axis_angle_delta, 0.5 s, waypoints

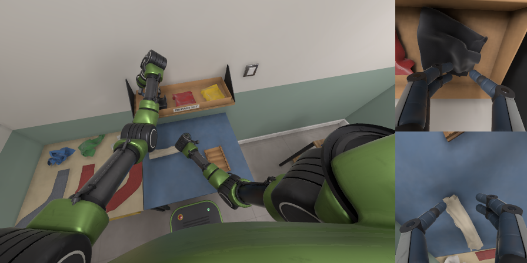R 537 -46 878, 5 0 -100, -95 30 -5, 55, tips 0 -36 145, 12 35 147, -12 35 147. L 744 99 1200, 13 2 -99, 6 100 3, 30, tips 0 24 145, 12 -23 146, -12 -23 147. Base. Camera 102 -17 1789, 51 -12 -85, -23 -97 0

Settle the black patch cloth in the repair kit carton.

right position: 0.0 0.1 0.0; gripper: 5.4; thumb: 0.0 0.0 0.0; index: 0.0 0.0 0.0; middle: 0.0 0.0 0.0
left position: 0.1 0.0 -3.1; rotation: -0.84 0.43 0.33 6.8; gripper: 2.9; thumb: 0.0 0.0 0.1; index: 0.0 -0.1 0.0; middle: 0.0 -0.1 0.0
base: 0.0 0.0 0.0
